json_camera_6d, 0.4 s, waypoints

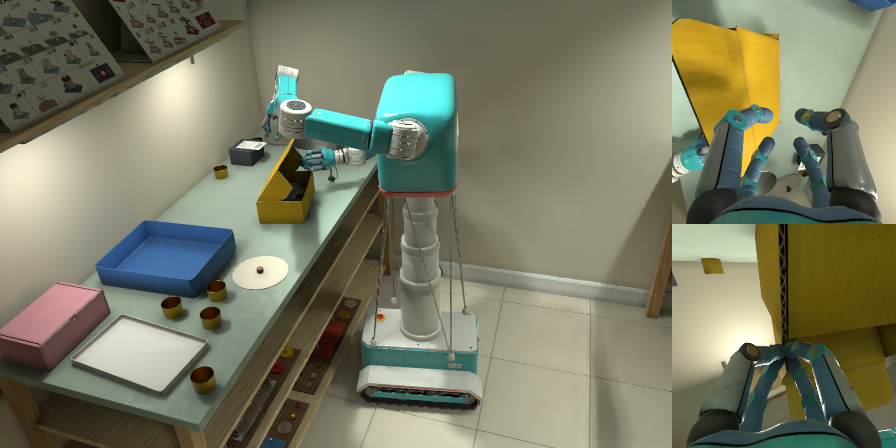R -129 -239 2241, -99 13 -7, 3 -27 -96, 3, tips 0 -7 121, 8 0 122, 0 9 123, -8 0 123. L -222 -319 2055, -27 80 54, -76 16 -63, 36, tips 0 25 123, 25 0 123, 0 -25 123, -25 0 123. Base. Camera 1084, -8 -85 -52
{"right": {"position": [-0.129, -0.239, 2.241], "rotation": [0.140, 0.955, -0.260, 0.030, -0.267, -0.963], "gripper": 0.003, "thumb": [0.000, -0.007, 0.121], "index": [0.008, 0.000, 0.122], "middle": [0.000, 0.009, 0.123], "ring": [-0.008, 0.000, 0.123]}, "left": {"position": [-0.222, -0.319, 2.055], "rotation": [0.589, 0.576, -0.567, -0.763, 0.163, -0.626], "gripper": 0.036, "thumb": [0.000, 0.025, 0.123], "index": [0.025, 0.000, 0.123], "middle": [0.000, -0.025, 0.123], "ring": [-0.025, 0.000, 0.123]}, "base": [0.000, 0.000, 0.000]}

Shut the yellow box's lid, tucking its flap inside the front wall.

{"right": {"position": [-0.128, -0.239, 2.241], "rotation": [0.140, 0.955, -0.262, 0.035, -0.269, -0.962], "gripper": 0.000, "thumb": [0.001, 0.001, 0.117], "index": [-0.008, 0.006, 0.112], "middle": [0.002, -0.013, 0.106], "ring": [0.007, 0.007, 0.113]}, "left": {"position": [-0.217, -0.319, 2.056], "rotation": [0.589, 0.579, -0.564, -0.764, 0.171, -0.623], "gripper": 0.067, "thumb": [0.000, 0.042, 0.123], "index": [0.042, 0.000, 0.123], "middle": [0.000, -0.043, 0.123], "ring": [-0.042, 0.000, 0.123]}, "base": [0.000, 0.000, 0.000]}
